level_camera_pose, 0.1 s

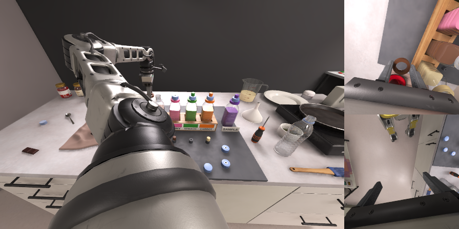R 308 82 -72, 0 100 0, -28 0 96, 110. L -127 316 618, -1 100 0, 5 0 -100, 43. Base. Head 74 37. Camera 463, 0 60 80, 100 0 0
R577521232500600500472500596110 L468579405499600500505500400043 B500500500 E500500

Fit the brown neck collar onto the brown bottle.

L473569397500600499519499402033 E499500
